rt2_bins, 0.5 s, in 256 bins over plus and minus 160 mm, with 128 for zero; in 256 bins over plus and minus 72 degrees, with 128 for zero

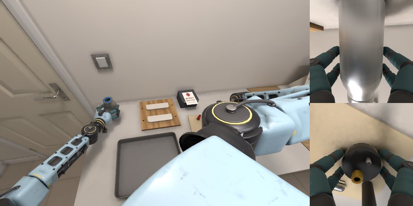R 56 -603 30, 0 0 -100, -37 -93 0, 64, tips 19 -40 131, 19 40 131, -19 42 131, -19 -40 131. L 594 -186 97, 58 -73 -35, 78 62 0, 71, tips 18 43 131, 19 -44 131, -19 -43 131, -19 43 131. Base. Head -47 49. Camera 104 -59 643, 45 -48 -76, -73 -68 0

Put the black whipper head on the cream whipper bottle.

0 128 128 146 128 128 128 159 128 138 126 128 113 126 128 114 126 128 143 126 128 128 128 128 128 128 127 128 128 128 128 128 128 128 128 128 128 128 128 128 128 128 128 128
